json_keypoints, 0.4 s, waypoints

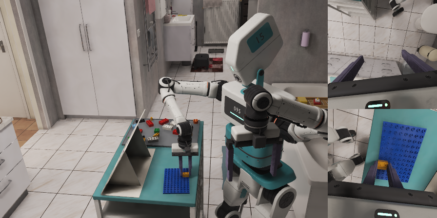R 367 -109 27, 0 0 -100, 88 -48 0, 30. L 420 421 400, 0 0 -100, -94 34 0, 128. Base. Camera 971 1015 1016, -37 -82 -44, -90 43 -6
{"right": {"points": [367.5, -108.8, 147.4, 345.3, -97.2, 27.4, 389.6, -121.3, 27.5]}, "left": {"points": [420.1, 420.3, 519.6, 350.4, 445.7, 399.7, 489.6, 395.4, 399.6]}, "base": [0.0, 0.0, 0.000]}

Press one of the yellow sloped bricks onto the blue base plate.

{"right": {"points": [367.1, -109.7, 134.9, 358.2, -105.3, 14.9, 375.9, -114.9, 14.9]}, "left": {"points": [420.1, 420.3, 519.5, 350.5, 445.6, 399.6, 489.7, 395.4, 399.4]}}
